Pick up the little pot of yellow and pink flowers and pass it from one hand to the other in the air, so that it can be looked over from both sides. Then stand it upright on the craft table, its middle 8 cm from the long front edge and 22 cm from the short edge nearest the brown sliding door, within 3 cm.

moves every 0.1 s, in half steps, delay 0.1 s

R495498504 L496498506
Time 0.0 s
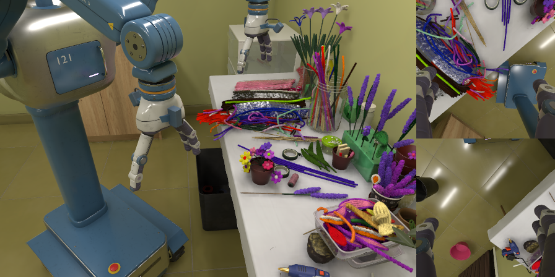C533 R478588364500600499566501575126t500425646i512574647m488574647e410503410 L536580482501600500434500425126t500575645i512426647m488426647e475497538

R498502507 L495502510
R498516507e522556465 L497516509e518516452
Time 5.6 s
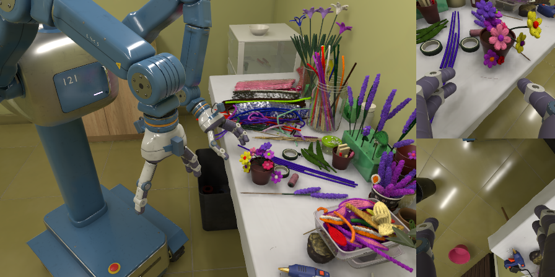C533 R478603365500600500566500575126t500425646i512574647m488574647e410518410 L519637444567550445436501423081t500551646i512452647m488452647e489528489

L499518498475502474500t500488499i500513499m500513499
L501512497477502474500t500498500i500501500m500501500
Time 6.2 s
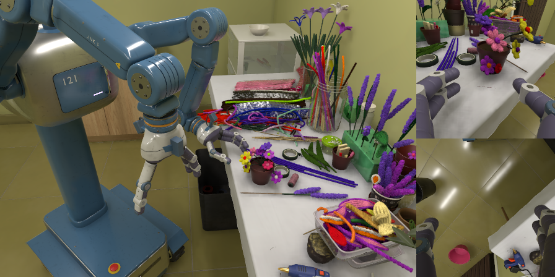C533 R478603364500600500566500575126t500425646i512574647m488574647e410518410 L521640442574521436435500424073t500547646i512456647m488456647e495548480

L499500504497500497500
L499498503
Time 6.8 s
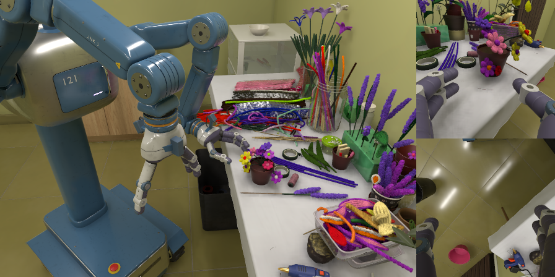C533 R478603365500600500566500575126t500425646i512574647m488574647e410518410 L522640441574518436435500424074t500546646i512455647m488455647e495551477

L538508442
L538510443
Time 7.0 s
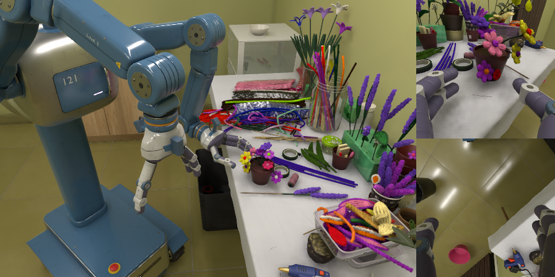C533 R478603365500600500566500575126t500425646i512574647m488574647e410518410 L526642435575517436435500424074t500546646i512455647m488455647e491551472

L538508456
L536508467
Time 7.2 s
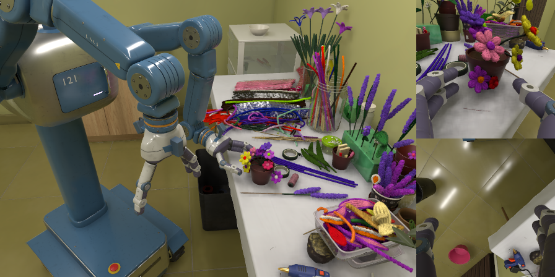C533 R478603364500600500566500575126t500425646i512574647m488574647e410518410 L529642430575517436435500424074t500546646i512455647m488455647e490551470

L527504479
L518502484
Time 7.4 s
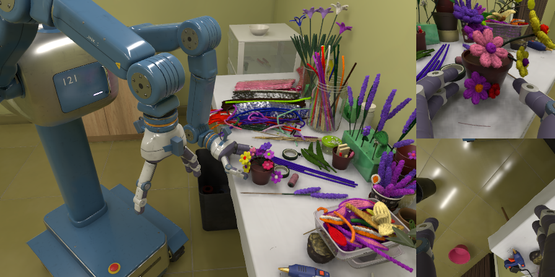C533 R478603365500600500566500575126t500425646i512574647m488574647e410518410 L533643427575517436435500424074t500546646i512455647m488455647e489552468

hold
hold
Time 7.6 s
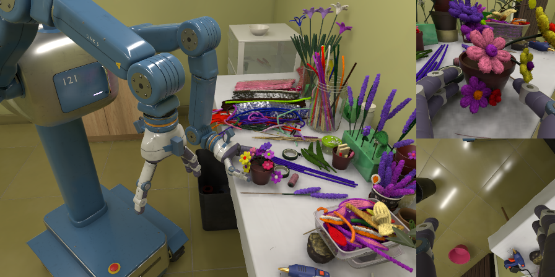C533 R478603365500600500566500575126t500425646i512574647m488574647e410518410 L535644426575517436435500424074t500546646i512455647m488455647e489552468

hold
hold
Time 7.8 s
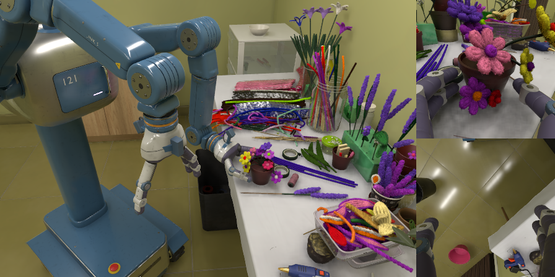C533 R478603365500600500566500575126t500425646i512574647m488574647e410518410 L535644426575517436435500424074t500546646i512455647m488455647e489552468

R497500509506504500500t500505500i500494500m500494500 Lt500494500i500506500m500506500
R494504514513508502500t500512500i500488500m500488500 Lt500488500i500512500m500512500
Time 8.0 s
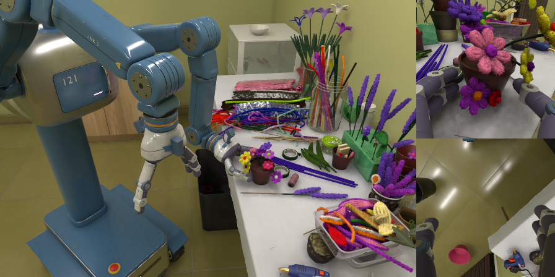C533 R478603365500600501566499575126t500426646i512572647m488572647e410518410 L535644426575517436435500424073t500546646i512456647m488456647e489552468

R494506521520512504500i500489500m500489500 Lt500488500i500512500m500512500
R493508523525516505500t500510499i500490499m500490499 Lt500488500i500512500m500512500
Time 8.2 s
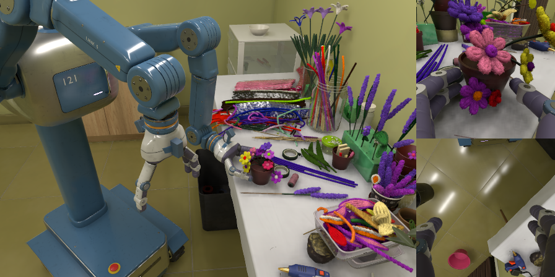C533 R478604367498600508570496572111t500435646i512563647m488563647e411519407 L535644426575517436435500424058t500538646i512462647m488464647e489552468

R493506525527516504500t500507500i500489500m500489500 Lt500501500i500499500m500512500
R492508526527516506500t500506500i500489500m500489500 Lm500512500
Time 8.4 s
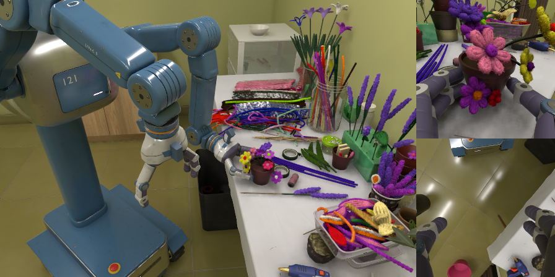C533 R478605369498599517574490567101t500440646i512558647m488558647e411521404 L535644426575517436435500424055t500537646i512462647m488468647e489552468

R492506528527516506500t500506500i500488500m500488500 Lt500496499i500503499m500500499
R494508527527516506500t500506500i500490500m500490500 Lt500489498i500506499m500500499
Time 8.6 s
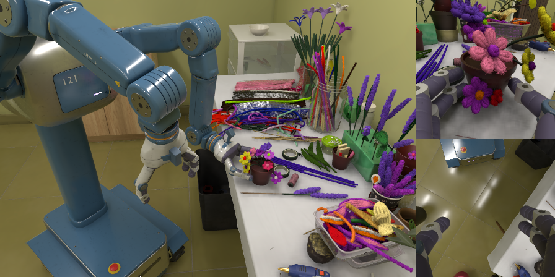C533 R477606371497597524577487562093t500442646i512553647m488553647e411522403 L535644426575517436435500424057t500540646i512462647m488471647e489552468

R494506527527516506500t500507500i500496500m500496500 Lt500487498
R494506527527516506500t500508500i500496500m500496500 Lt500491499m500503499
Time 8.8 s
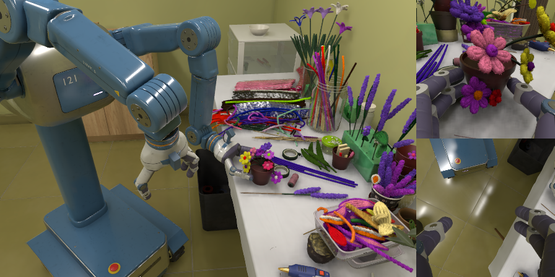C533 R477606373496594533581483556084t500446646i512547647m488547647e412524400 L535644426575517436435500424054t500537645i512463647m488468647e489552468

R494506527527516506500t500506500i500500499m500500499 Li500506499m500505499
R494508527527518506500t500499500i500496500m500496500 Lt500494499i500507499m500506499
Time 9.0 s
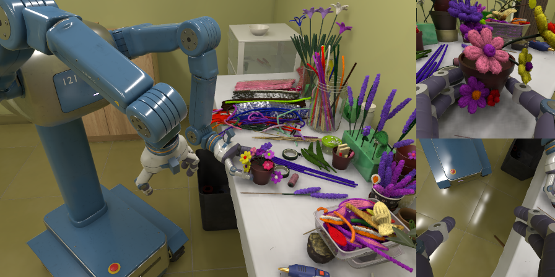C533 R477607377496589545585479548077t500451646i512545647m488545647e412527397 L535644426575517436435500424053t500535645i512462647m488468647e489552468

R495508525527518506500t500501500i500499500m500499500
R495508525527516506500t500500499 L499496503
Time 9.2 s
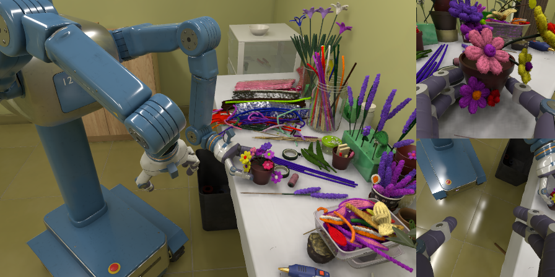C533 R477608379498585553589477540076t500450646i512544647m488544647e412529394 L535644426575517436435500424053t500535645i512463646m488468647e489552468

R497508524527516506500t500504500i500497500m500497500 L496484501
R497508524527518506500t500504500i500501500m500501500 L494466502500502500500
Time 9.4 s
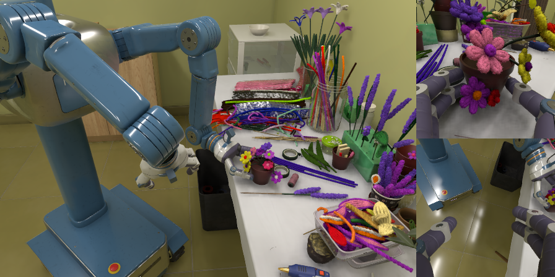C533 R477609381498581559591476535075t500451645i512544647m488544647e412530393 L535643426575517436435500424053t500535645i512463646m488469647e489552468

R497506524527518506500i500498500m500498500 L486452502500514500500
R497508524527518506500i500501500m500501500 L478444503500528500500
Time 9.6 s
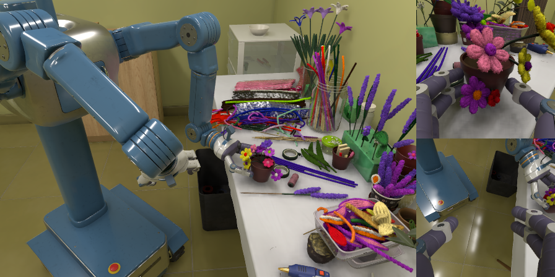C533 R477610383501575566593476527072t500454646i512543647m488543647e413532391 L534639425574517435434500425052t500535645i512463646m488469647e489549468

R499508523527516506500 L471448501500538500500
R499508523527516506500 L465454501499542498500
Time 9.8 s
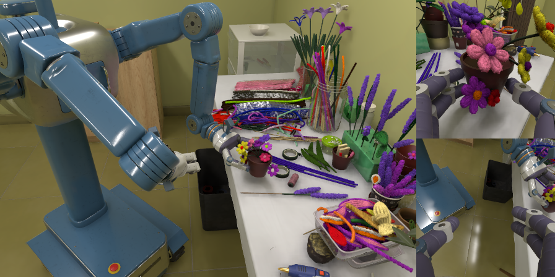C533 R478611385504567575596476517071t500455646i512543647m488543647e413536388 L531633425564517425424500435052t500535645i512464646m488469647e493541480

R500506521527518506500 L458460501499542498500
R500508521525518507500 L454466500500542500500
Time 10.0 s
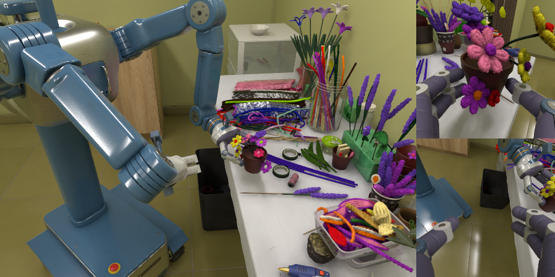C533 R478612387507559580597477509071t500455646i512543647m488543647e413538386 L526629424552517416415500447051t500535645i512464646m488469647e496539491

R500508521525516507500 L452474501500542500500
R500508521527516506500 L452478501502542499500
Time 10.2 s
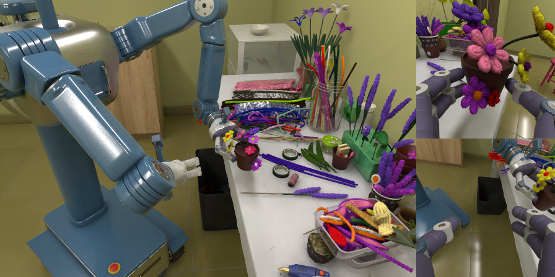C533 R479612389510554584598479503071t500455646i512543647m488543647e413539386 L522626424543517411410500456051t500535645i512464646m488470647e496538496

R500506521527516506500 L450482501502542499500t500493499i500506499
R500508521527518506500 L449484500500542500500
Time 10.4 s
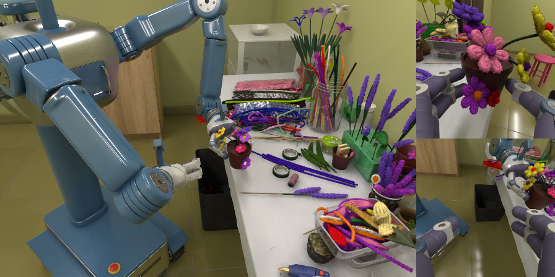C533 R479613390513546588598481495071t500455646i512543647m488543647e414542384 L517625423530517406405500470051t500535645i512464646m488470647e498537504

R502506520527518506500 L448488500500542500500
R503508522527516506500 L449490500500542500500
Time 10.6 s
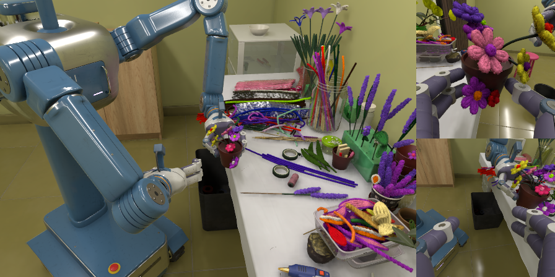C533 R480614393519536591598485486071t500455646i512543647m488543647e414545383 L510623423512517402401500488050t500534645i512465646m488470647e498537511

R505508522527516506500 L449492498502542499500
R504508520527516506500 L449492498500542500500
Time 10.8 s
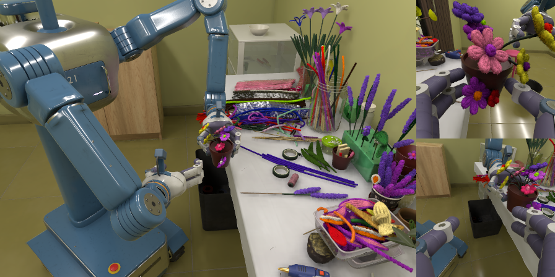C533 R481615394522529593597488481071t500455646i512543647m488543647e414546382 L506622422502517401400500498050t500534645i512465646m488470646e498536512

R504508518527516506500 L446494496500542500500
R504508518527516506500 L447496498500540500500
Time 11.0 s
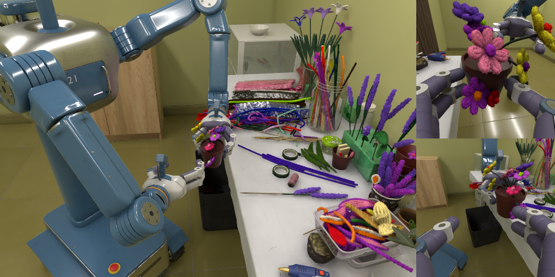C533 R482615396527521594596492475071t500455646i512544647m488543647e414549382 L501622421487517402401500513050t500534645i512465646m488470646e498536511

R505506515523514505500 L455498498502534499500t500493499i500506500m500505499
R502504512514510504500 L466498500500524500500
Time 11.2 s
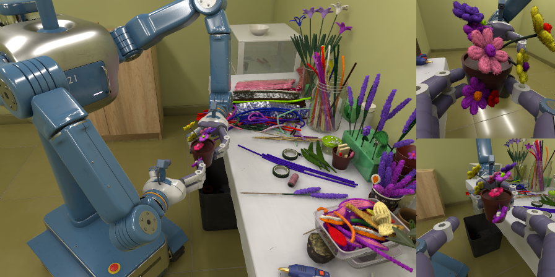C533 R483617397532511594595498468071t500455646i512544647m488543647e415552381 L494622421471518406404500529049t500534645i512465646m488470646e497535507

R498500507507506502500 L482498502500514500500
R497498505
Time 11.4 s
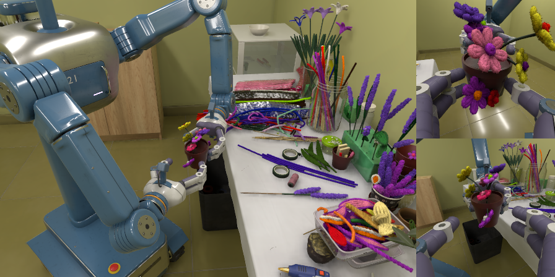C533 R484617398534509593594500465071t500455646i512543647m488543647e415553381 L492622420466518408406500535049t500533645i512465647m488470646e497535504

hold
L499498504
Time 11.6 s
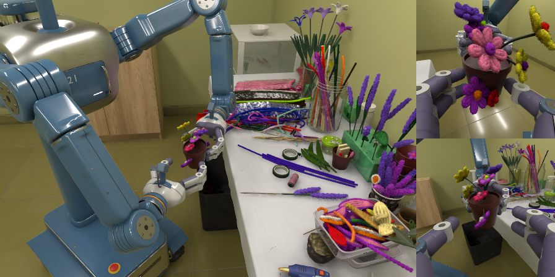C533 R484617398535509593594500465071t500455646i512543647m488543647e415553381 L492622420465518408406500535048t500533645i512465647m488470646e497535504

hold
hold
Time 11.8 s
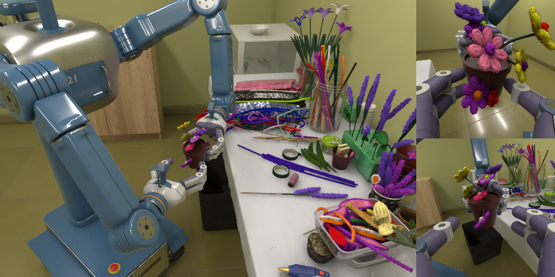C533 R484617398535509593594500465071t500455646i512543647m488543647e415553381 L492622420465518408406500535048t500533645i512466647m488471646e497535504

R495496504
R494496506
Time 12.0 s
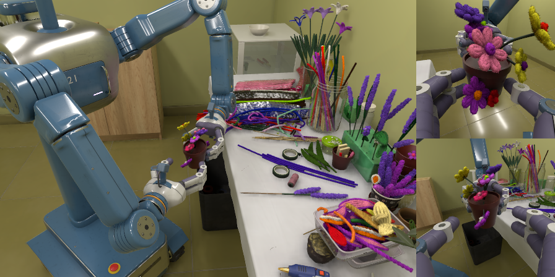C533 R484617398535509593594500465071t500455646i512544647m488543647e415553381 L492622420465518408406500535048t500533645i512466647m488471646e497535504

hold
R495496504 Li500506499m500505499
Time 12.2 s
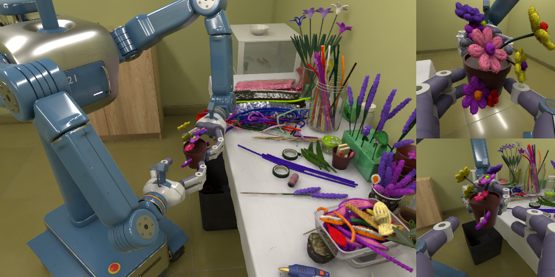C533 R483617398535509593594500465071t500455646i512543647m488543647e415552381 L492622420465518408406500535047t500533645i512466647m488471646e497535504

hold
hold
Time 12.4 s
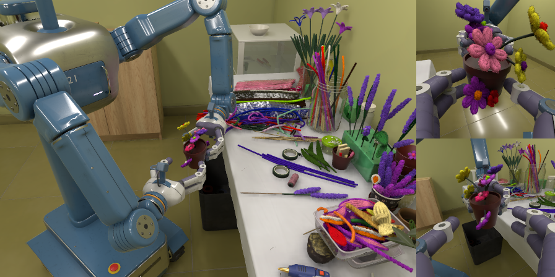C533 R483617398535509593594500465071t500455646i512543647m488543647e415552381 L492622420465518408406500535047t500533645i512466647m488471646e497535504

R504504526506500498500
R513508548510500497500
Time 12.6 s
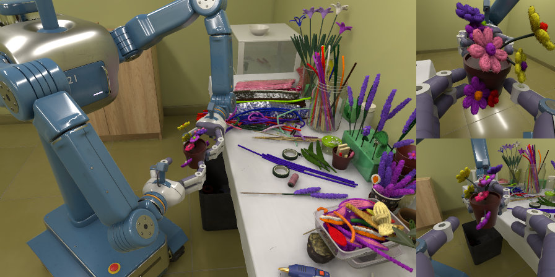C533 R484617399535508593594500465071t500455646i512544647m488544647e416553382 L492622420465518408406500535047t500533645i512467647m488472646e497535504

R518510562508500498500
R517506558506502498500
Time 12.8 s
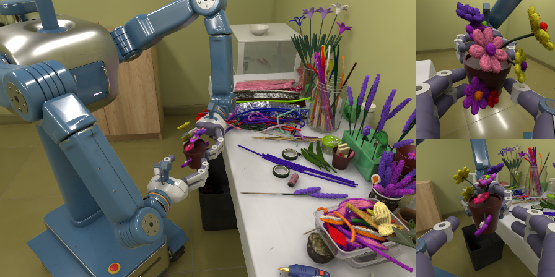C533 R485618404535505594594500465071t500455646i512544647m488544647e417554383 L492622420465518408406500535047t500533645i512467647m488472646e497535504

R511502547
R507498534
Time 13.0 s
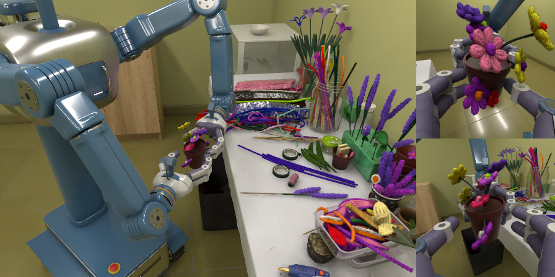C533 R488619410535503594594501465071t500455646i512544647m488544647e420554388 L492622420465518408406500535046t500533645i512467646m488472646e497535504

hold
R499498509
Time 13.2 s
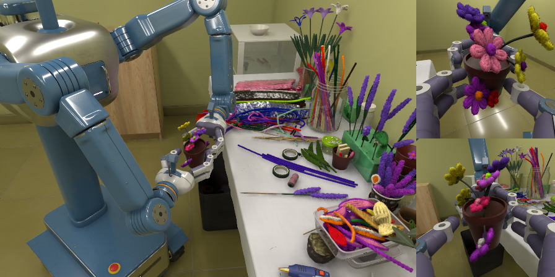C533 R488619412535503593594500465071t500455646i512544647m488544647e421554389 L492622420465518408406500535046t500533645i512467646m488472646e497535504

hold
hold
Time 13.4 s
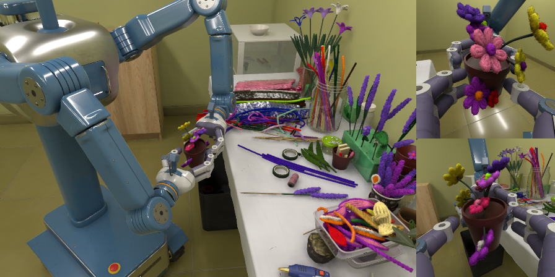C533 R488619412535503593594500465071t500455646i512544647m488544647e421554389 L492622420465518408406500535046t500532645i512467646m488472646e497535504

Rt500506500i500494500m500494500 Lt500493499
Rt500512500i500488500m500488500
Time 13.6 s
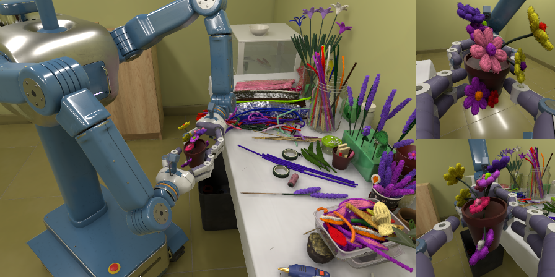C533 R488619412535503593594500465071t500455646i512543647m488543647e421554389 L492622420465518408406500535046t500532645i512467646m488472646e497535504

R497496503t500512500i500488500m500488500
Rt500512500i500488500m500488500
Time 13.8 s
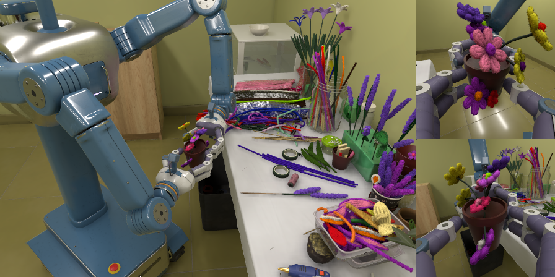C533 R488619412535503593593501465057t500462646i512537647m488537647e421554389 L492622420465518408406500535045t500532645i512467646m488472646e497535504

Rt500509500i500501500m500488500
Rt500499500m500488500
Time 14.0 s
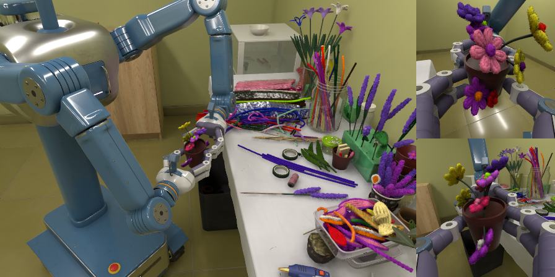C533 R488619412535503593593501465050t500466646i512535647m488531647e421554389 L492622420465518408406500535045t500531645i512467646m488472646e497535504

Rt500504498i500496499m500499499
Rt500507498i500493499m500496498 Li500506499m500505499
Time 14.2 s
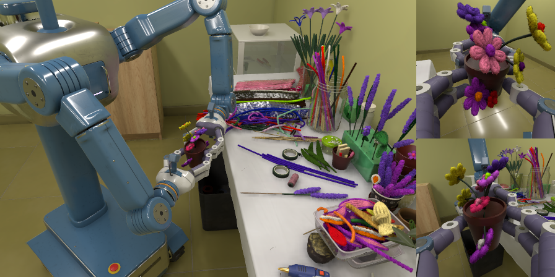C533 R488619412536503593593500464050t500465646i512536647m488529648e421554389 L492622420465518408406500535044t500531645i512468646m488472646e497535504

Rt500509498m500498498
Rm500495499
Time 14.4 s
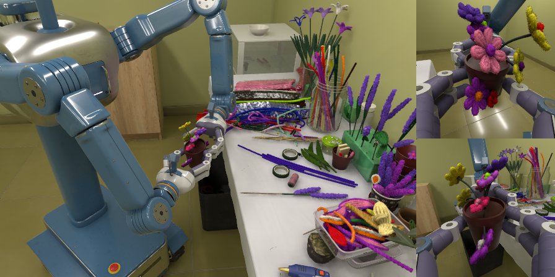C533 R488619412535503593593500464048t500467645i512534647m488530647e421554389 L492622420465518408406500535044t500531645i512468646m488473646e497535504

hold
Ri500494499
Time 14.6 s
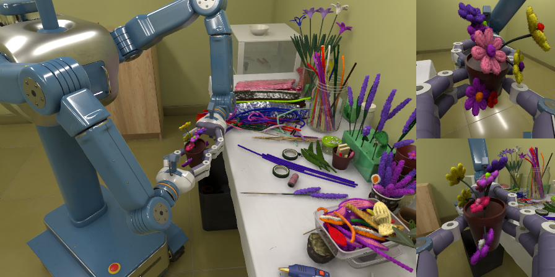C533 R488619412535503593593500464048t500467645i512534647m488530647e421554389 L492622420465518408406500535043t500531645i512469646m488473646e497535504

Rt500507499
Lt500495499i500504499m500503500
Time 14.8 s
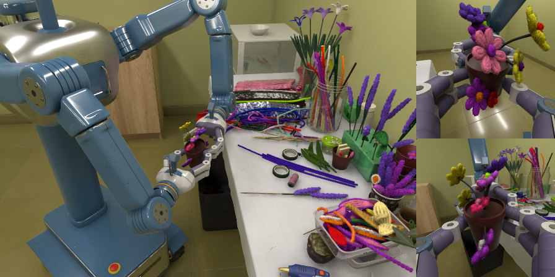C533 R488619412535503593593501464047t500467645i512533646m488530647e421554389 L492622420465518408406500535043t500531645i512469646m488473646e497535504

L501496510t500499500i500501500m500501500
L504496518t500501500i500499500m500499500
